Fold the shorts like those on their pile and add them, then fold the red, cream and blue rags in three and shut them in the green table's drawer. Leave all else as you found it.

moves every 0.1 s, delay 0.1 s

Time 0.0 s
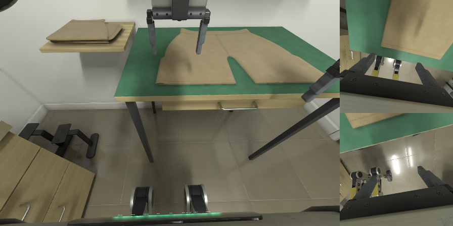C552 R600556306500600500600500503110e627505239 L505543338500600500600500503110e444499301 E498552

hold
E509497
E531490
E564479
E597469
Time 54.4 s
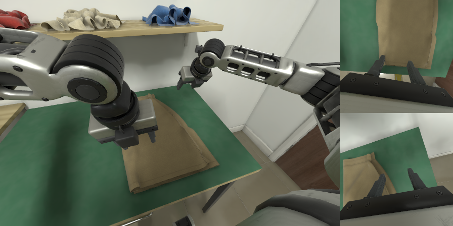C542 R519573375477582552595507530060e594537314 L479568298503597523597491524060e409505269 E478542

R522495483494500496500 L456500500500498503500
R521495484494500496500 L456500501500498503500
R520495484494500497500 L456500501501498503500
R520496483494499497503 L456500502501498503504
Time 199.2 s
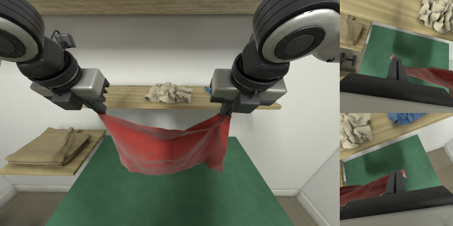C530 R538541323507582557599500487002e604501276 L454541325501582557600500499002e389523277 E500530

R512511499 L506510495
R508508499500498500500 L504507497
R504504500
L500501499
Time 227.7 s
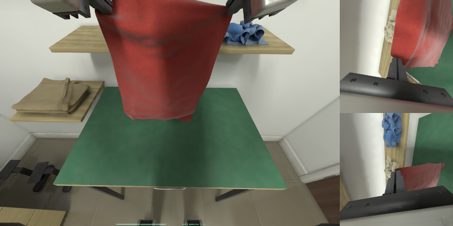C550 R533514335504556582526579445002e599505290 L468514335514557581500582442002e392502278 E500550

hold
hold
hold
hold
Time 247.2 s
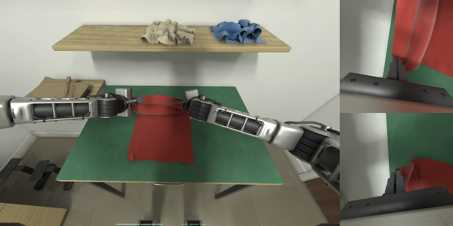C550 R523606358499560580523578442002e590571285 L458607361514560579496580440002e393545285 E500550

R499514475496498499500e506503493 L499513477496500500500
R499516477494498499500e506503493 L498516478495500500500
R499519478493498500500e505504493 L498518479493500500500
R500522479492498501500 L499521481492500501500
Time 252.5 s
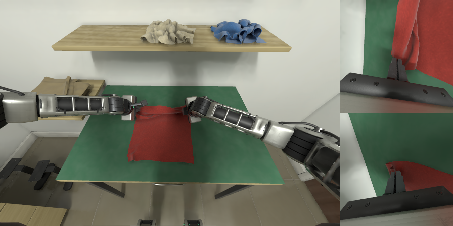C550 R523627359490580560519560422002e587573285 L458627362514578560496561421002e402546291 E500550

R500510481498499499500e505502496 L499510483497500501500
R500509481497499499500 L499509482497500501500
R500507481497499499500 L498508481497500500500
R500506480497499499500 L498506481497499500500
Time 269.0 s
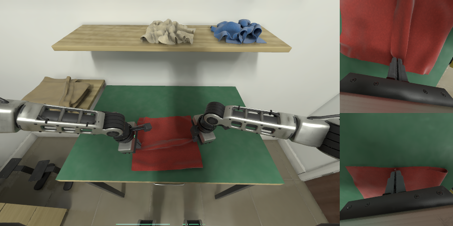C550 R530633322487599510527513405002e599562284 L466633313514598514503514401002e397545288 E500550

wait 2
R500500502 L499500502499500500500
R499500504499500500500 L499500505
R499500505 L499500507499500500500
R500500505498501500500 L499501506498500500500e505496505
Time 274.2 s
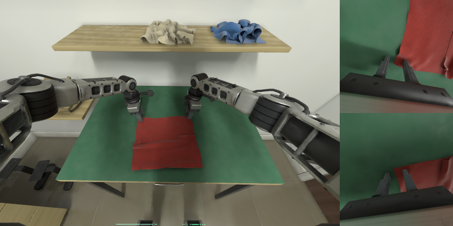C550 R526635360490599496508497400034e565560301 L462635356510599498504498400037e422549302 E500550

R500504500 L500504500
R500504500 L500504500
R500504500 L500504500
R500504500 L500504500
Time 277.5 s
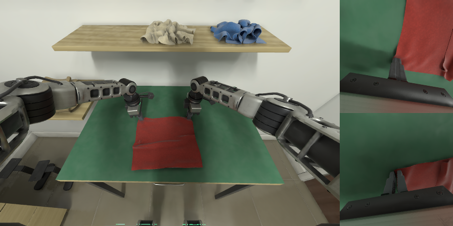C550 R526637358490599498508499400007e568561300 L462636354511599499505498400000e421549301 E500550

hold
R500498498499500497505 L499499497499500503509
R500494498499500495538 L498495497499501505540
R499491499499500496500 L499492498499501504536
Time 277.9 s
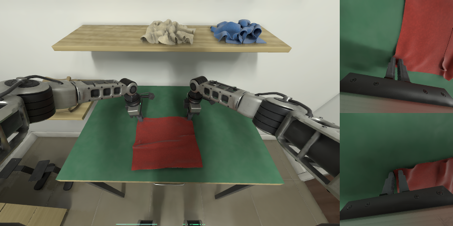C550 R526636357493600497508498400026e568561300 L462636353508600498505498400022e421549301 E500550

R500493499 L500494498
L501497499
hold
hold
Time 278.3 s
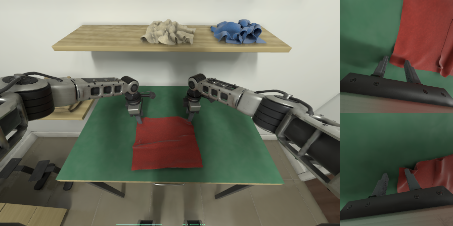C550 R526634357495600496508497400045e567560300 L462634353505600497504497400044e421547301 E500550

hold
R499499499501500500497
R499497498 L500499501501499500500
R500496497501500499500 L500498501501499501500
R500496496 L500498502501500501500
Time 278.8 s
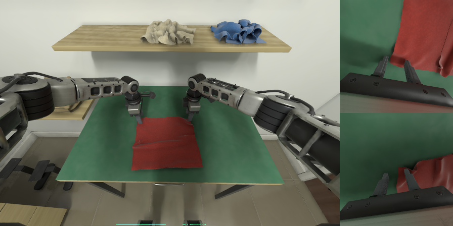C550 R526633356495600497508498400042e568560300 L462634353505600498505497400044e421547301 E500550

R501496496501500499500 L501499502501500501500
R501498496
R500501495 L500501501
R500504494
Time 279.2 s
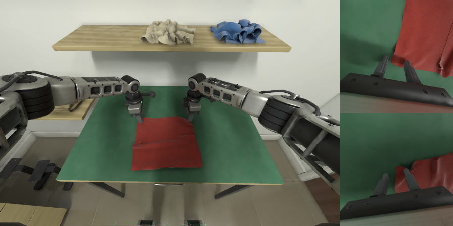C550 R526632355496600499508499400042e571559300 L462633353504600499505499400044e421547302 E500550

R500504495 L500501501
R500504496 L500502501
R500504498 L500503500
R500504499 L500504500
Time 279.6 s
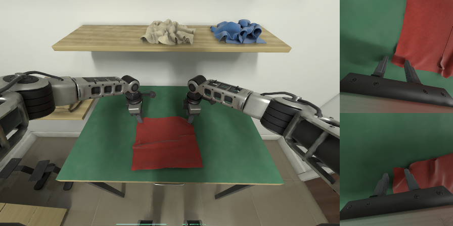C550 R526633353496600499508499400042e572560299 L462634354504600499505499400044e422547302 E500550

R499504500 L500504500
R499505500 L500504500
R500505501 L500503500
R500504501 L500504500
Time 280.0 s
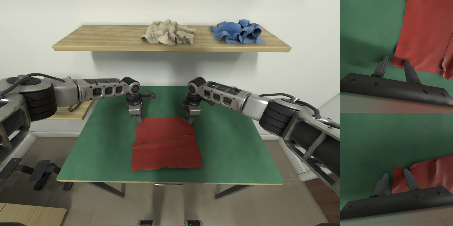C550 R526635352496600498508499400042e572561299 L462635354504600499505499400044e422548302 E500550

R500504500 L500504500
R500504500 L500504500
R500504500 L500504500
R500500500 L500500500
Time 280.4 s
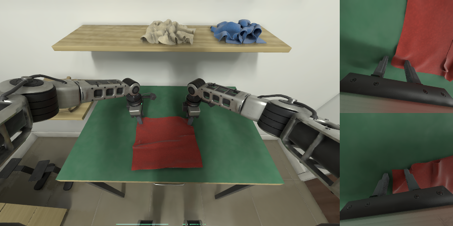C550 R526637353496600499508499400042e571562299 L462637354504600499505499400044e423549302 E500550

hold
hold
hold
hold
hold
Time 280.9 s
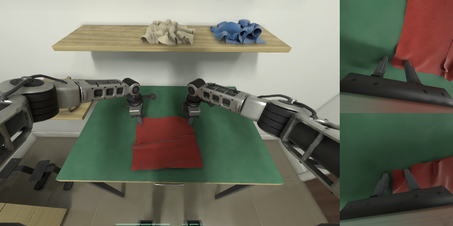C550 R526636353496600499508499400042e571562299 L462636354504600499505499400044e423549302 E500550

hold
R500501500 L500501500
R500503500 L500502500
R499504500
R500504500500500500493 L500503500500500500494
hold
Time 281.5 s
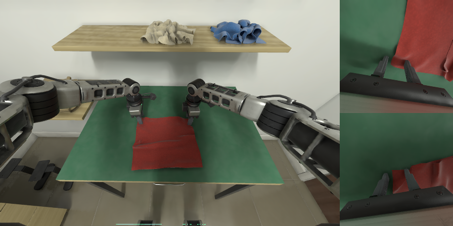C550 R526637353496600498508499400043e570562299 L462637354504600499505499400044e423549302 E500550

R500504500500500500492 L500503499500500500489
L500503500
R500504502501500500493 L500503500501500500490
L500503499500500500490
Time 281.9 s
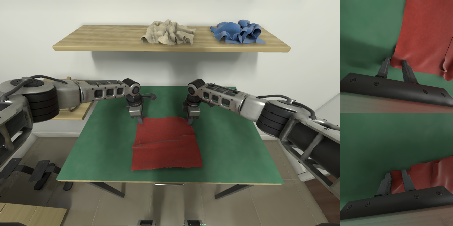C550 R526637353496600498508498400023e570562299 L462637353504600498505498400024e423549302 E500550

R500504502501500500493 L499503500500500500495
hold
R500504502500501500492 L499502500501500500492
R500503503 L500503500
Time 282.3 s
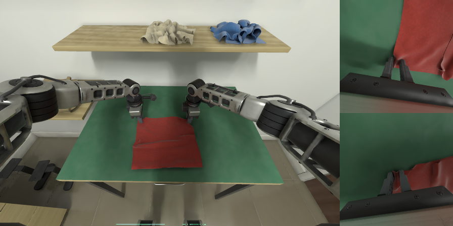C550 R526637353496600498508498400011e570562299 L462637353503600498505498400012e422549302 E500550

R500503503501500500497 L500503500501500500497
hold
R500504502 L499503499
L499503498
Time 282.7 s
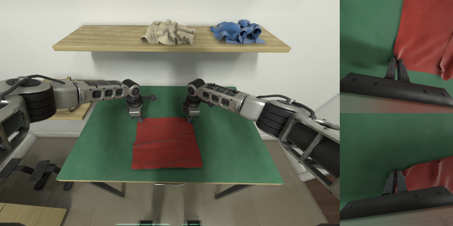C550 R526637353497600498508498400007e570562299 L462637352503600500505499400008e421549302 E500550

L499504498499500500495
R500503502
hold
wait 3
R500501502502500500500 L499501498500501500500
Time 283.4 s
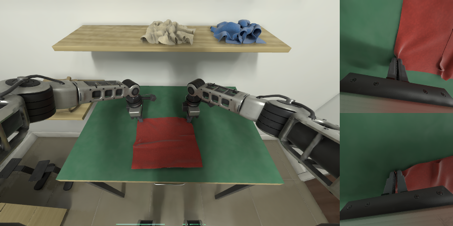C550 R526637353497600498508498400007e570562299 L462637352504600500505499400003e421549301 E500550

R500499502 L499499498
R500498501502500500495
hold
R500500501
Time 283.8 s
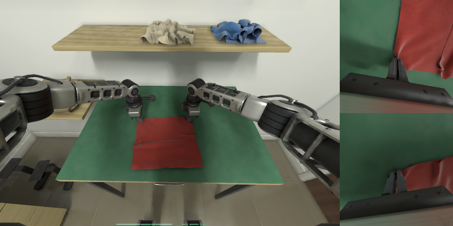C550 R526636353497600500508501400006e571562299 L462636351504600499504499400003e420548301 E500550

hold
hold
hold
hold
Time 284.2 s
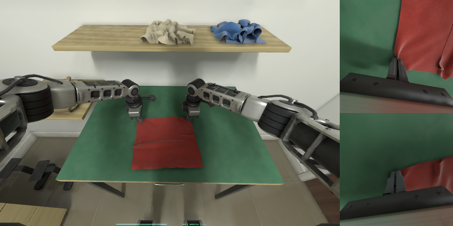C550 R526636353497600501508501400002e571562299 L462636351504600500505499400003e420548301 E500550

hold
R500498499 L500498498501500500500
R501495497502499501500 L501495495503500500500
R501491495504498501500 L501490492505500499500
R501488492505498502500 L500487490506500499500
R501486491505497502500 L500486488506500499500
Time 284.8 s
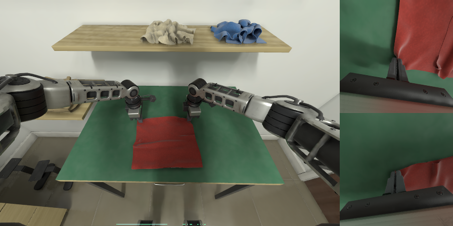C550 R526634352496600504509504401002e575562298 L462634349504600504505503400003e416546300 E500550

R501486490506497501500 L501485486507500499500
R500485489507497501500 L502484485507500499500
R501485488507498501500 L501484485507500499500
R501484487507498501500 L501484485507500499500
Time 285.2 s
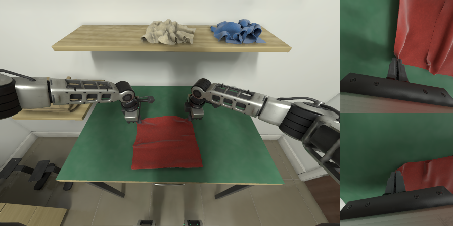C550 R526628348493599513513513402002e584561295 L462628344505599514505514401003e408541297 E500550

R501484486507497500500 L501483484508500499500
R501483486507497500500 L501482484508501499500e486488492
R501483485507498500500 L501482484507501499500
R501484485507498500500e515492494 L501483484507500499500
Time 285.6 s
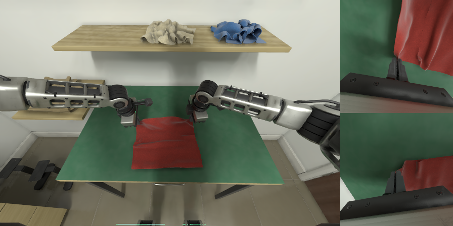C550 R527621342492597523517524404002e592559292 L463620337507597525504525403003e401537293 E500550

R501486484506497500500 L500485484507500499500
R501488484507497500500 L500488484507500499500
R501491484507498500500 L501491484507500499500
R501495485507498500500 L501495484507500499500
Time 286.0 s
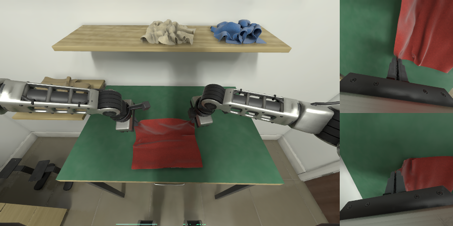C550 R527615335491594532520534408002e598557289 L463614330508593535505535406003e396535289 E500550

R501499485507497500500 L500500484507500500500
R500505485507497500500 L501506484508501500500
R500510485507498500500 L500510484508501499500
R500514485507498499500 L500514484507500499500
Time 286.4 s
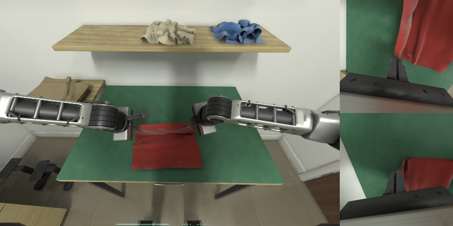C550 R528614329489590542523543413002e602558284 L463613323509589545505545411003e393538286 E500550

R501516485507498499500 L501517484507500499500
R501516485507498500500e504518482 L501517484507501499500
R500515485506498500500e503522479 L501516485507501500500
R500514485505498500500e502521478 L501515485506500500500
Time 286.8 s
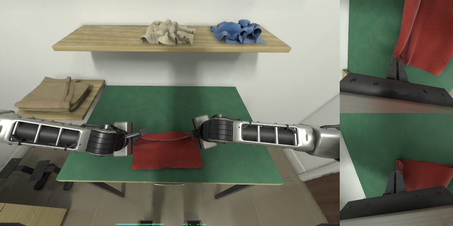C550 R528620322489586550526551418002e604564279 L464620317511583554505554416003e392545282 E500550

R501514485505498499500e502519479 L501515484504500500500
R501514485505499500500e502518478 L501514484504500500500
R500513486504499500500e501517478 L501515485504500500500
R500513487504499500500e500515478 L501514486504500500500
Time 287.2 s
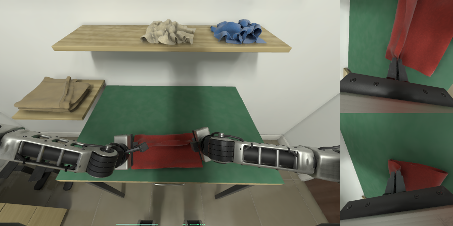C550 R528626316487582556528557423002e605572270 L464626310511579560505560420003e393552280 E500550

R501512488503498499500e500513479 L500513487503500500500
R501509491502499499500e500511482 L501510490502500500500
R500506494502500500500e500507487 L501507494502500500500
R499504497e500504494 L500504497
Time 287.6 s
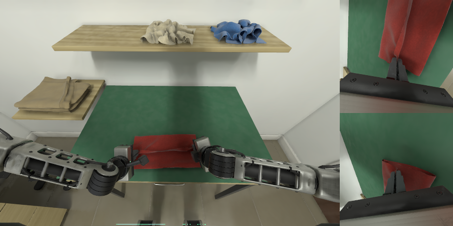C550 R528631311487580559530560426002e605578261 L464631305511576564505564423003e394558279 E500550

Re500501498
hold
hold
hold
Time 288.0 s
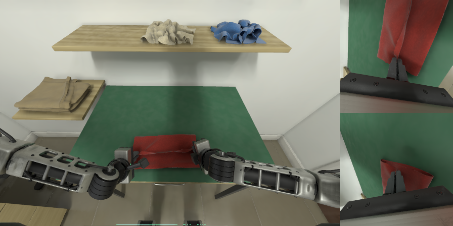C550 R528632310487579560530561427002e605579259 L464632304511576564505564424003e394559278 E500550

R501500497498499500510 L500499498498500500510
R501499495496499499512 L500499497496500500511
R500499496496500499500 L500498496495500500500
R499499497496500500500 L500499497495500500500
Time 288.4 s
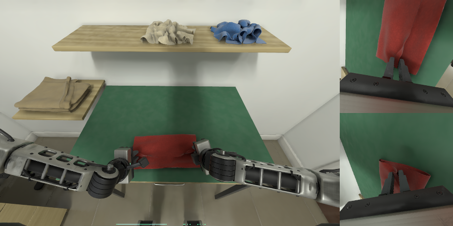C550 R528632309487581557531558425014e605578260 L464632303511578562505561421014e394558278 E500550

R500499496495500500500 L500499497495500500500
R501499495495500500500 L500500496495500500500
R500500494495500500500 L500500494496500500500
R500501492495500500500 L500500492496500500500
